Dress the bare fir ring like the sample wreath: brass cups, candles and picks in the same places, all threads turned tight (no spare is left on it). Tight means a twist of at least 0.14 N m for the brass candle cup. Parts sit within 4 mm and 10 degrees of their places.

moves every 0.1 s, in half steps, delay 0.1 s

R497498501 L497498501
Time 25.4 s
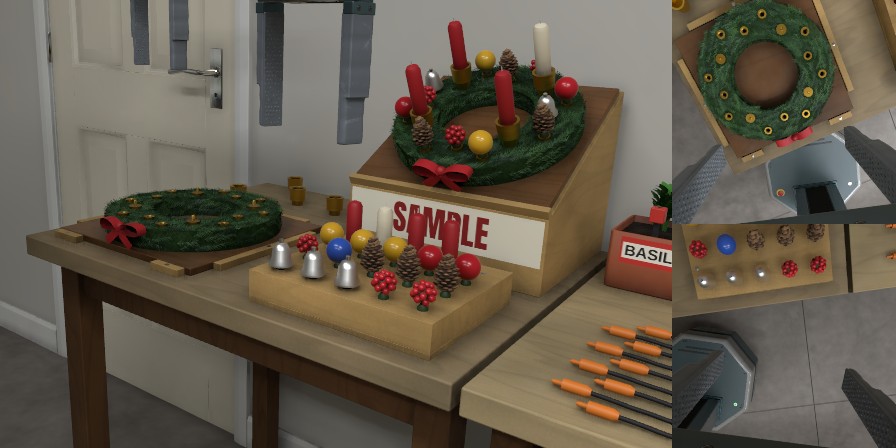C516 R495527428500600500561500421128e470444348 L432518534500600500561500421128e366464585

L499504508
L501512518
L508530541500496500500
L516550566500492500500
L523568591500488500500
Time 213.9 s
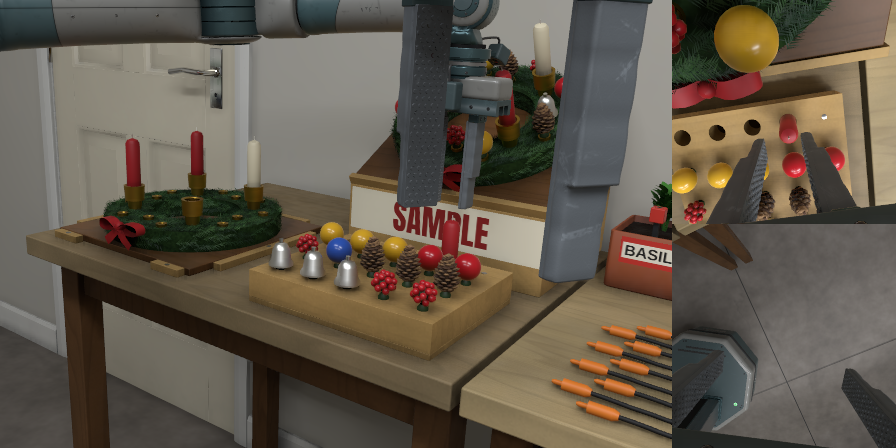C516 R522528339500600500538500408128e476443269 L544558485499600500580501440037e462494508

hold
hold
hold
hold
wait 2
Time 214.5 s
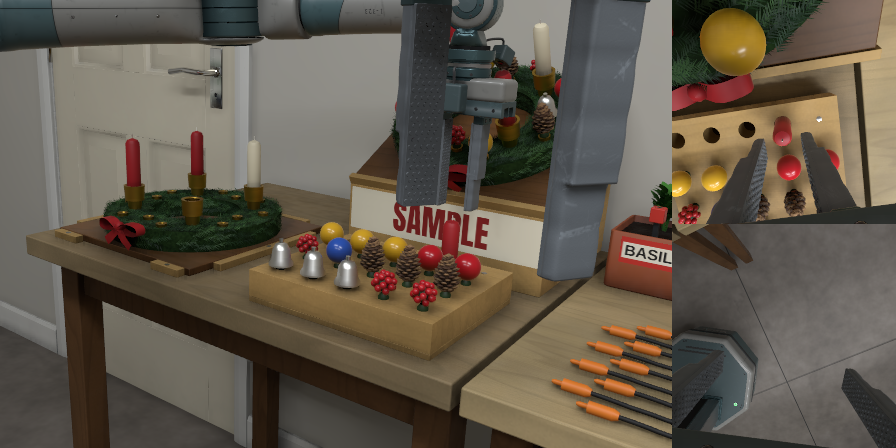C516 R522527339500600500538500408128e476443269 L545559485500600500580500440037e463494507

L497496503
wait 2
L494510504
L494524504500498500500
L494552504
L497572503
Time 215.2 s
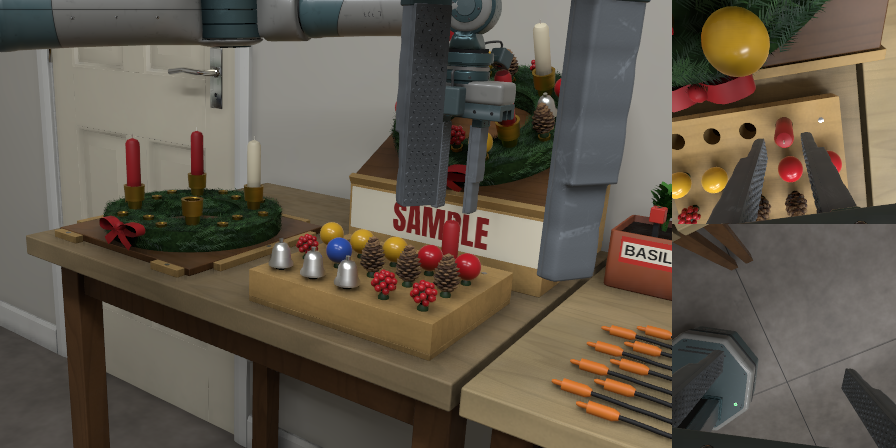C516 R522527339500600500538500408128e476443269 L545560485500600500580500441037e462495507

L497582503
L497578503
L497552501
L496530500
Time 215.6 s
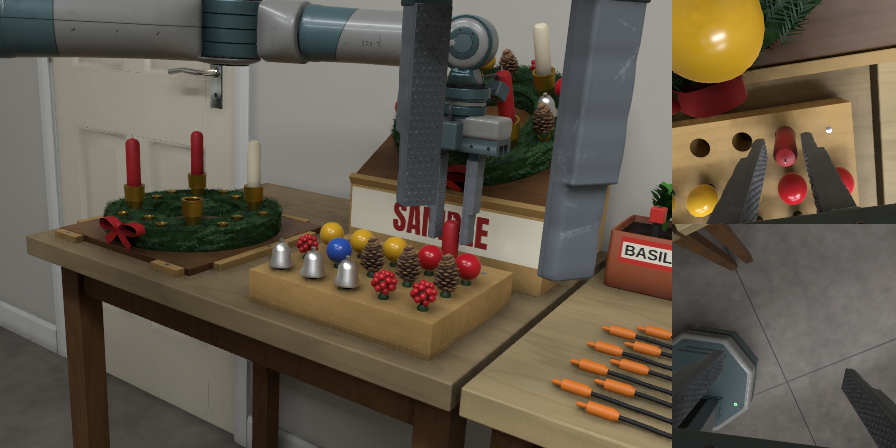C516 R522527340500600500538500408128e476443269 L545572485499600500581501441037e463501507

hold
L496502500500500500463
hold
hold
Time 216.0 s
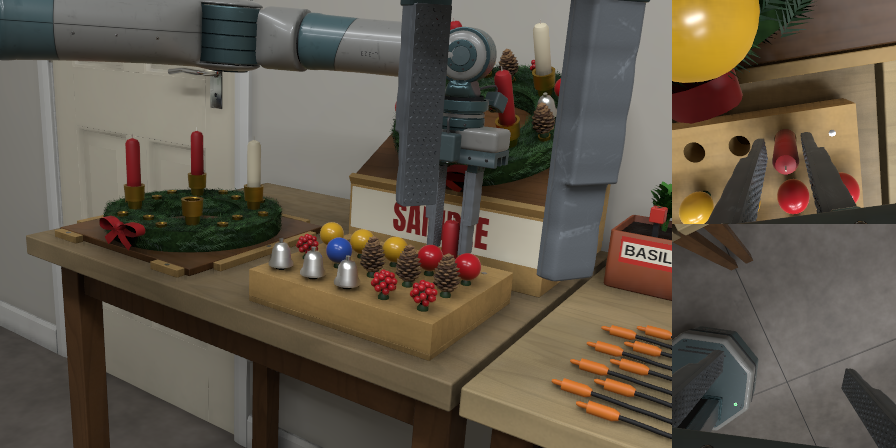C516 R522527339500600500538500408128e476443269 L545575485500600500581500441023e462503507

hold
L497496501
L497486501
L497472501
L497450501
L496434500
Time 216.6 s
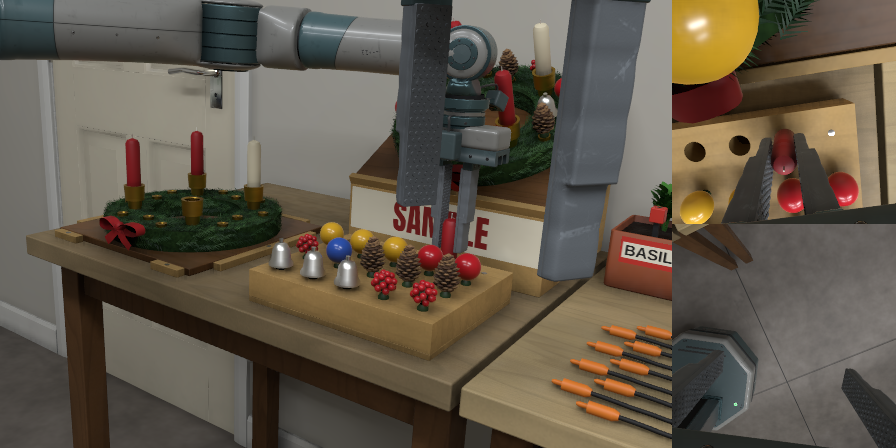C516 R522527340500600500538500408128e476443269 L545573485500600500581500441022e463502507

L497418501
L492410503
L470406513
L441406524
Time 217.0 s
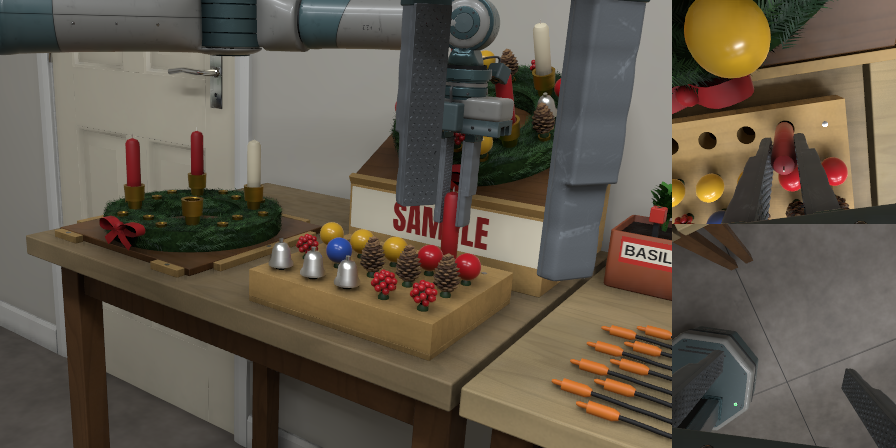C516 R522527340500600500538500408128e476443269 L545563485500600500581500441022e462497507

L409412538
L385422547
L367444557e402468605
L357468561e387484610
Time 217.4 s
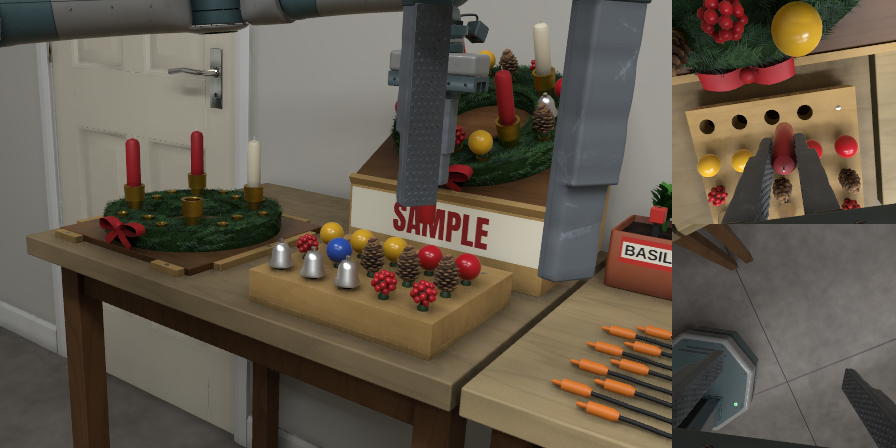C516 R522527340500600500538500408128e476443269 L534550490500600501581500441022e454490518

L351486563
L347496563
L347500563
L345500562
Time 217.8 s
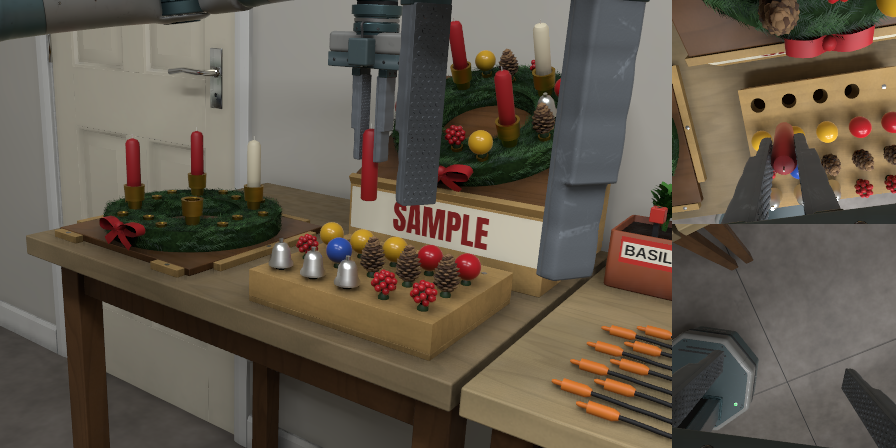C516 R522527340500600500538501408128e476443269 L510546500501600501581500441022e431488538

L347500563
L347500563
L347500563
L347500563
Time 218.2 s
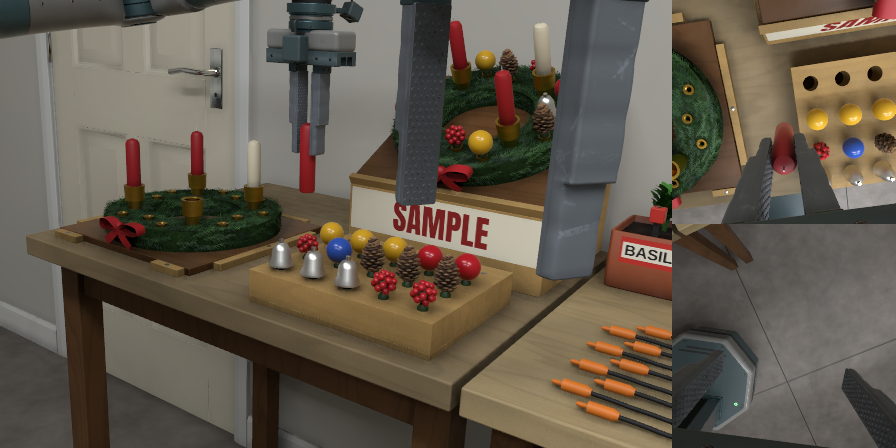C516 R522527340500600500538500408128e476443269 L487546509501600500581500441022e410490549

L347500563e347508543
L347500563
L350500560
L358498557
